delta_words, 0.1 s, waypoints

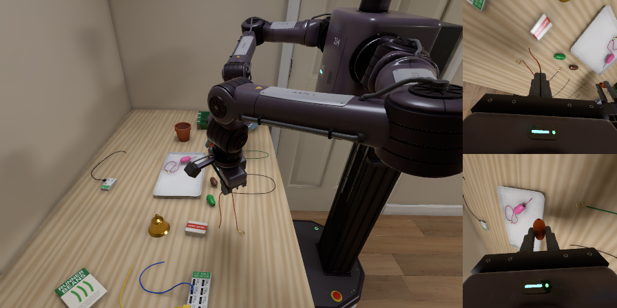R -60 516 811, -42 90 -14, 89 44 15, 22. L -2 453 499, -1 97 26, -48 -23 85, 1. Base. Camera 1404, 2 56 83, 100 -3 0

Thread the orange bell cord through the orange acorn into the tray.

R left 1 up 8 near 14 tipaway 3 ccw 9 tipleft 7 close 22 L left 8 up 28 away 11 tipaway 4 ccw 13 tipright 4 close 1
